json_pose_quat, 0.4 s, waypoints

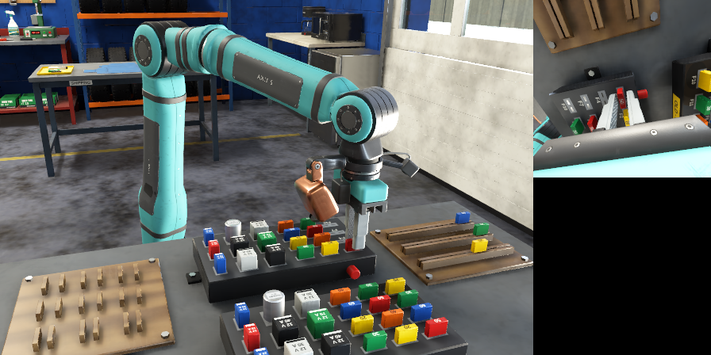R 581 330 55, 0 0 -100, 100 7 0, 18. Camera 1283 2 460, -91 22 -36, 23 97 0
{"arm": {"position": [0.581, 0.330, 0.055], "rotation": [0.002, 0.681, 0.732, -0.001], "gripper": 0.018}}

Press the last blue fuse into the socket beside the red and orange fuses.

{"arm": {"position": [0.559, 0.396, 0.086]}}
